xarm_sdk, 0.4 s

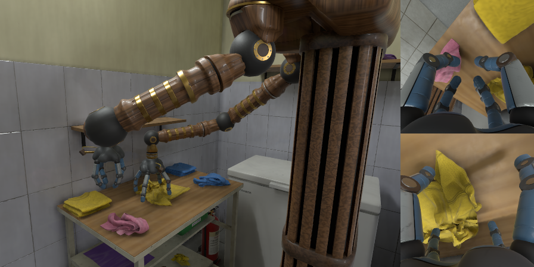R 691 63 69, 0 0 -100, 91 42 0, 169, tips 0 -95 182, 120 0 174, 0 93 182, -120 0 174. L 712 298 179, -1 0 -100, 100 0 -1, 49, tips 0 34 179, 34 0 179, 0 -34 179, -34 0 179. Base. Camera -196 890 592, 57 -81 -17, -82 -58 3
right.set_servo_cartesian([691.2, 62.7, 68.9, 179.9, 0.0, 115.0])
right.set_gripper_position(734)
right.move_thumb(0.0, -95.3, 182.0)
right.move_index(120.4, 0.2, 174.3)
right.move_middle(0.0, 93.0, 182.0)
right.move_ring(-120.1, -0.1, 174.2)
left.set_servo_cartesian([712.0, 298.0, 178.7, -179.7, -0.1, 89.9])
left.set_gripper_position(211)
left.move_thumb(0.0, 34.3, 179.3)
left.move_index(33.6, -0.1, 179.0)
left.move_middle(-0.2, -33.9, 179.3)
left.move_ring(-34.1, 0.2, 178.9)
base.move(0.0, 0.0, 0.0)

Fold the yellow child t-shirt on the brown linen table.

right.set_servo_cartesian([691.2, 62.7, 68.8, 179.9, 0.1, 115.1])
right.set_gripper_position(850)
right.move_thumb(0.0, -112.2, 178.9)
right.move_index(145.8, 0.2, 157.7)
right.move_middle(0.0, 110.0, 178.7)
right.move_ring(-146.2, -0.1, 157.4)
left.set_servo_cartesian([712.1, 298.1, 178.6, -179.6, -0.1, 89.9])
left.set_gripper_position(208)
left.move_index(33.7, -0.1, 179.2)
left.move_middle(-0.2, -33.8, 179.3)
left.move_ring(-33.3, 0.2, 178.3)
base.move(0.1, -0.2, 0.0)
